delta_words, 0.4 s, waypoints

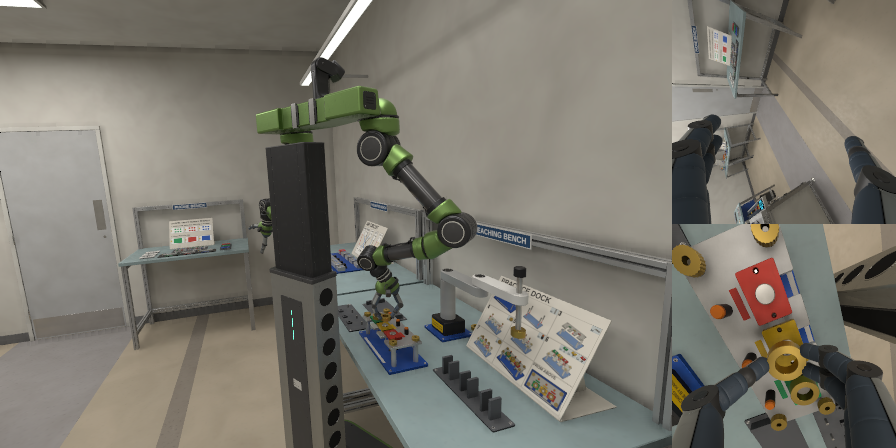R 161 561 1249, -7 100 1, -100 -7 1, 31, tips 0 -23 143, 12 25 146, -12 25 146. L -444 349 1824, -56 58 59, 39 82 -42, 126, tips 0 75 145, 12 -74 147, -12 -74 147. Base. Camera 1522, -1 16 99, 100 6 0

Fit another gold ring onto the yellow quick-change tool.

R left 1 down 13 near 3 tipaway 0 close 14t500529487i500473490m500472489 L left 1 near 1 tipaway 0 B500500500
